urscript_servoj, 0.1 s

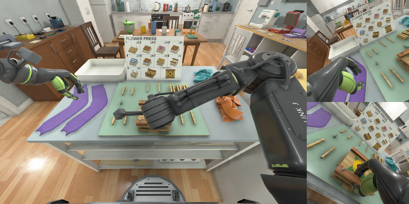R joints 103 16 -96 130 65 -97 112, 357 1 874, 1 -3 -100, 100 1 1, 19, tips 15 27 125, 24 61 125, 7 61 125, -10 42 56, -22 42 51. L joints 80 84 -54 121 90 -75 45, 416 311 981, 0 -27 -96, -100 -1 0, 24, tips 15 -28 124, 24 -67 125, 6 -67 125, -10 -40 67, -22 -39 60. Torso joints 287. Base. Head 0 46. Camera 101 2 1257, 70 0 -72, 0 -100 0
servoj([1.8038, 0.2719, -1.6700, 2.2622, 1.1269, -1.6871, 1.9631]) # right
rq_move(204) # right
set_thumb([0.015, 0.027, 0.125]) # right
set_index([0.024, 0.061, 0.125]) # right
set_middle([0.007, 0.061, 0.125]) # right
set_ring([-0.010, 0.042, 0.056]) # right
set_little([-0.022, 0.042, 0.051]) # right
servoj([1.4025, 1.4600, -0.9462, 2.1187, 1.5633, -1.3154, 0.7810]) # left
rq_move(191) # left
set_thumb([0.015, -0.028, 0.124]) # left
set_index([0.024, -0.067, 0.125]) # left
set_middle([0.006, -0.067, 0.125]) # left
set_ring([-0.010, -0.040, 0.067]) # left
set_little([-0.022, -0.039, 0.060]) # left
set_torso([0.287])
set_base([0.000, 0.000, 0.0000])
set_head([-0.0013, 0.8006])

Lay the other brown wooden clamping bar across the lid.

servoj([1.8031, 0.2718, -1.6710, 2.2619, 1.1273, -1.6872, 1.9629]) # right
rq_move(241) # right
set_thumb([0.015, 0.030, 0.124]) # right
set_index([0.024, 0.060, 0.124]) # right
set_middle([0.007, 0.059, 0.124]) # right
set_ring([-0.011, 0.042, 0.056]) # right
set_little([-0.021, 0.042, 0.051]) # right
rq_move(192) # left
set_thumb([0.015, -0.027, 0.124]) # left
set_index([0.023, -0.066, 0.125]) # left
set_little([-0.021, -0.039, 0.060]) # left
set_base([0.000, 0.000, -0.0001])
set_head([-0.0003, 0.8006])
